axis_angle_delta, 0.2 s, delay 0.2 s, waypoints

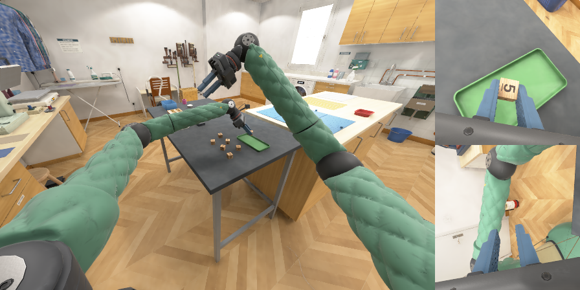R 628 297 1238, -57 54 -62, 61 -23 -76, 24. L 966 170 944, 14 -67 -73, -98 -22 1, 24. Camera 148 40 1348, 78 33 -53, 39 -92 0

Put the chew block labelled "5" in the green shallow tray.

right position: 0.0 0.0 0.0; rotation: 0.55 -0.52 -0.65 0.1
left position: -0.1 0.5 -3.6; rotation: 0.40 -0.74 -0.53 0.4; gripper: 0.0
